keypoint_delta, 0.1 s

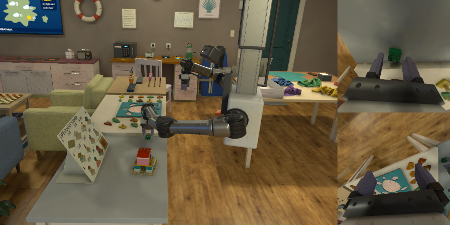R 138 540 1959, 0 100 0, -25 0 -97, 94. L -120 785 1667, 0 100 0, -98 0 19, 48. Base. Camera 832, 1 36 93, 100 -2 0

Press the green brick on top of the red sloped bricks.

R500500500 L500502501499501500499501500 B500500500
